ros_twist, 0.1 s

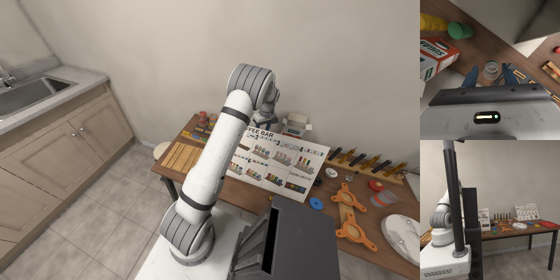R -61 -611 165, -8 -1 -100, 78 63 -7, 53. Base. Head -66 47. Camera -44 77 757, 28 -62 -73, -91 -41 0

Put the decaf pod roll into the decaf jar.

twist: {linear: {x: -0.147, y: 0.021, z: 0.000}, angular: {x: 0.00, y: -0.04, z: -0.72}}
gripper: {position: 0.053}
cmd_vel: {linear: {x: 0.000, y: 0.000}, angular: {z: 0.00}}
head: {pan: 0.00, tilt: 0.00}
